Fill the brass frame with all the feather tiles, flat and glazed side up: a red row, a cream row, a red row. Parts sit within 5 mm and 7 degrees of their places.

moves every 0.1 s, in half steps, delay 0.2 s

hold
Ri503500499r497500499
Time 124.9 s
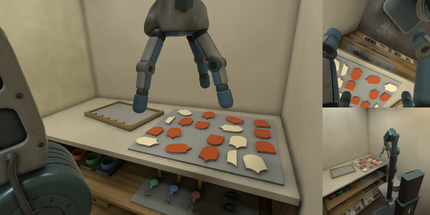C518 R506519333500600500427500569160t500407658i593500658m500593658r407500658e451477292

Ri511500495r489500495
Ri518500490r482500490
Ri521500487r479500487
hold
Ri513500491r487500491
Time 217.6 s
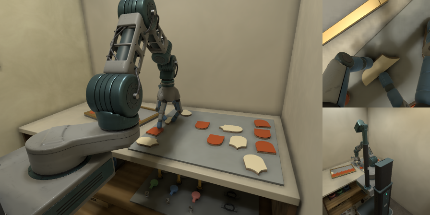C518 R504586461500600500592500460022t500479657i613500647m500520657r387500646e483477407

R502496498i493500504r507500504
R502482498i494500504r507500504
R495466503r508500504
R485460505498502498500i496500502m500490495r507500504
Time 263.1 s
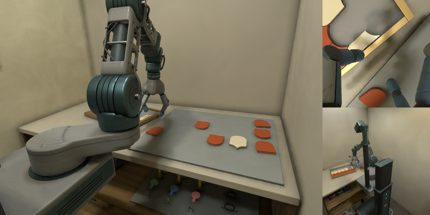C518 R491576458493600504584508446066t500457657i624500638m500543658r376500638e478472397

R605500423497494495500
R602500424497494495500
R602500426499496496500
R604500425498496498500
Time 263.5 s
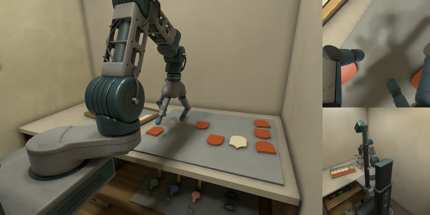C518 R513576441495600503586506450066t500457657i624500638m500543658r376500638e485471388

R603500422496494497500e542514463
R602500424497494495500
R602500424499494496500
R602500426499494496500
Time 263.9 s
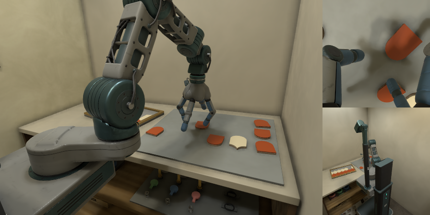C518 R536576424497600501588503454066t500457657i624500638m500543658r376500638e494474380

R602502426499494496500
R593506431499496496500
R579510442498496498500
R555516460498496498500
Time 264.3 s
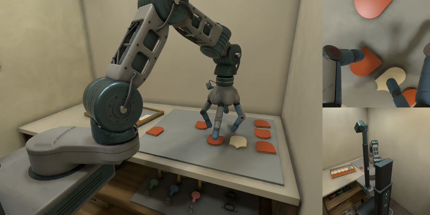C518 R557576409499600501591501458066t500457657i624500638m500543658r376500638e504478374

R533518476
R514512489
hold
hold
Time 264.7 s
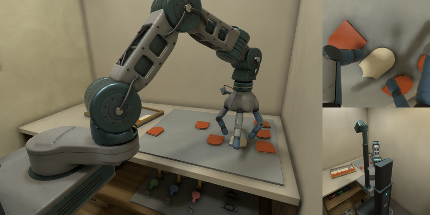C518 R566580402499600500591501459066t500457657i624500638m500543658r376500638e509482373

hold
hold
R500514500t500503501m500497500
R500528500t500502500m500494499r501500501
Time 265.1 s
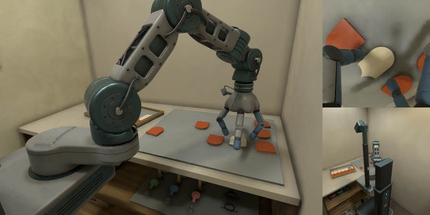C518 R566580402500600500591500459066t500457657i624500638m500543658r376500638e509481373

R500532502t500503500m500497500r501500500
R500526502t500503499m500494499
R498516500t500501500m500501500r499500499
Rr499500499
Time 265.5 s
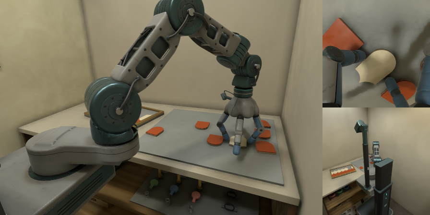C518 R566586403499600500591500459059t500460657i624500638m500539657r377500639e511484374

hold
Rt500499501
Rt500504501m500497501
hold
Rt500505500m500496500
Rt500506500m500494500
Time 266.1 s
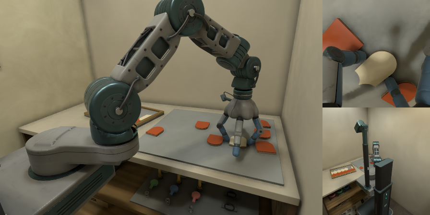C518 R565585403500600500591500459058t500462658i624500638m500539657r376500638e511483374

Rt500506499
hold
Rt500503499m500497499
Rt500506498i499500501m500492497r502500502
Rt500509497i495500504m500487496r504500504
Rt500510496i493500506m500485495r507500506
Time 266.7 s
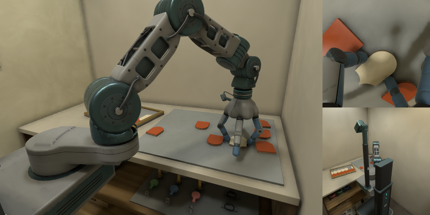C518 R565585403500600500591500459053t500465658i624500638m500537658r376500638e511483374

Rt500509497i493500506m500486496r507500505
Ri493500505r507500505
Ri493500505r507500505
Ri493500505r507500505
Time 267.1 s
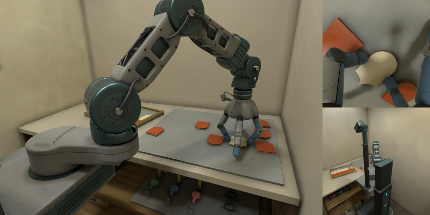C518 R566586403500600500591500459051t500466657i616500645m500536657r384500644e511483374

R500504498i493500505r507500505
R500490498i493500505r507500505e498502489
R498476500i493500504r507500504e492494490
R488462508502492500500i495500503r507500504e485484495
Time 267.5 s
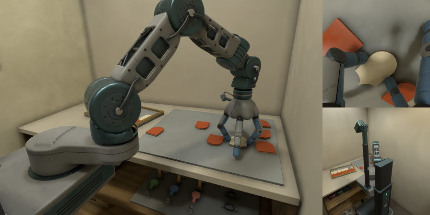C518 R566585402500600500591500459051t500466657i608500650m500536657r392500650e510484373

R473460521500478500500r508500504e476480499
R452470535500460500500i496500502r507500504
R431482550500444502500
R414492565498428500500
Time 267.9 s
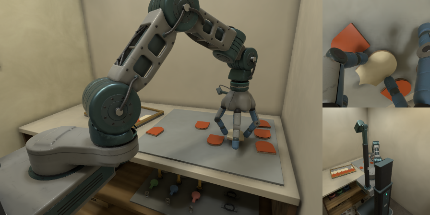C518 R560578406500600500597500474051t500466657i603500653m500536658r400500654e505480373

R402496575498418500500
R395498577498414500500i498500501
R395500577498414502500
R397500578500414502500
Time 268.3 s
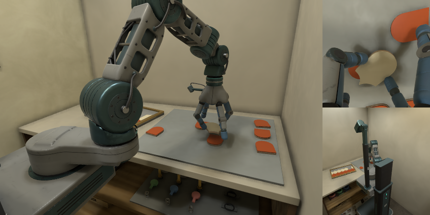C518 R540577421501600499595500532051t500466657i600500655m500536658r402500656e495475378

R397500578500416500500
R397498578500416500500
R395500577500414500500e464504538
R396500575500414500500e464506538
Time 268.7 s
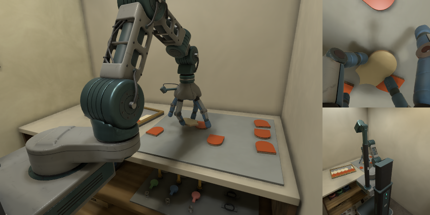C518 R518577438502600499557500582051t500466657i599500655m500536658r402500656e486473386

R398498574500416500500e463504542
R397500578500416500500e464506550
R397500578500416500500e464510550
R396500575502414498500
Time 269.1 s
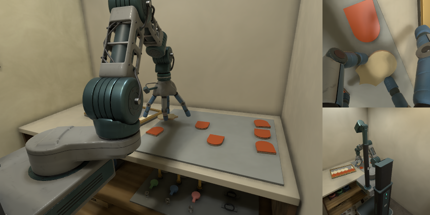C518 R493577457502600500488500599051t500466657i599500655m500536658r402500656e478474395

R398500574502416498500
R407504569500424500500
R421510560500434500500
R445516542502454500500
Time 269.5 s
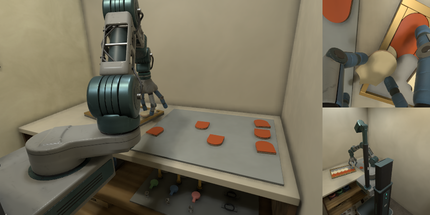C518 R472577472502600501434500576051t500466657i599500655m500536658r402500656e470477406

R467518524502472500500
R486512509502488500500
R495504503
hold
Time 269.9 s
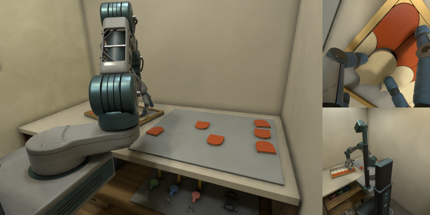C518 R466580477502600503422500562051t500466657i599500655m500536658r402500656e466479412

R500498500500500500500
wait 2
R500502498
R499506496502498500500
R498508498
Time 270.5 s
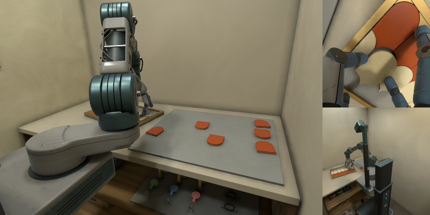C518 R465581477502600503422500562051t500466657i599500655m500536658r402500656e466479412

R500508498
R500506500
hold
hold
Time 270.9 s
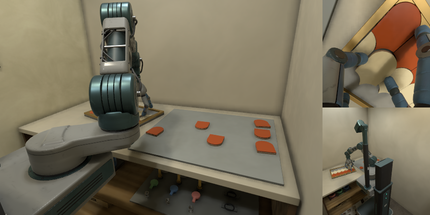C518 R465582476502600504421499561051t500466657i599500655m500536658r402500656e466479412

hold
R500500498t500504499m500493498
Rt500500501m500501500
Rt500498500m500502500
Rt500496500m500504500
R500502500t500492500i507500496m500505500r492500496
Rt500492500i515500491r485500491
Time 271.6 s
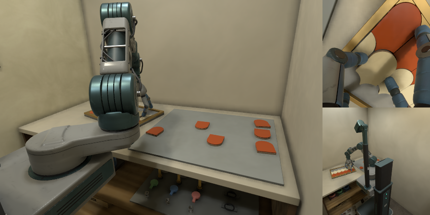C518 R465582476502600504421499561054t500465657i599500655m500538658r402500656e466479412

Rt500493500i518500488r483500490
Rt500495500i514500490r486500490
R500500500i512500491r487500490
R500496500i508500493r490500492
